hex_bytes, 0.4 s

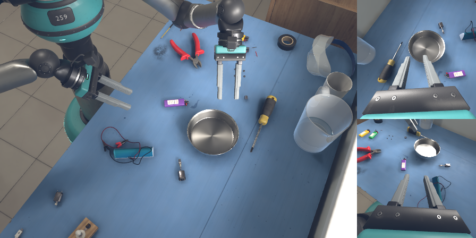R -148 755 512, 77 64 -1, -1 0 -100, 40. L 135 771 535, 0 75 -66, -100 0 0, 36. Camera 885, -1 86 51, 100 1 0

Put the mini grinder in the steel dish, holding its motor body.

75098455F78978D86E817AA7AB0A6E86F7E57798E5
